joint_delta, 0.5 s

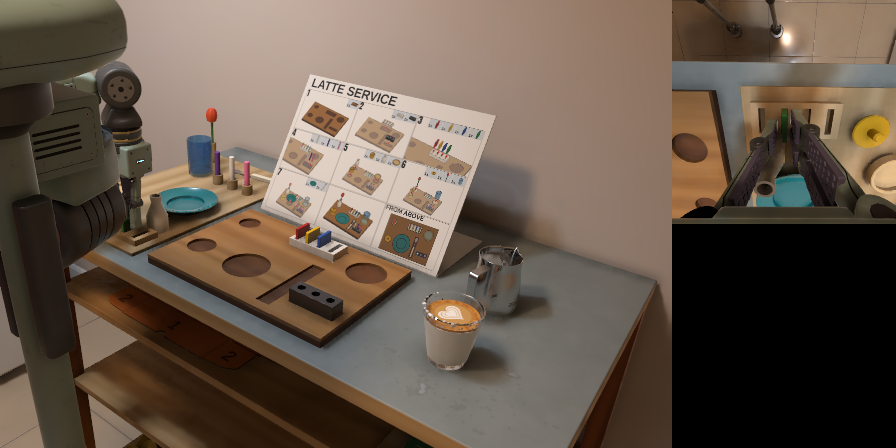R joints -109 95 74 137 75 97 151, 467 206 43, 0 0 -100, -1 100 0, 16. Torso joints 577. Base. Camera -167 -689 546, 74 51 -43, 59 -81 6

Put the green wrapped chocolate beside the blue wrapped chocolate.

R500500500500500500500491
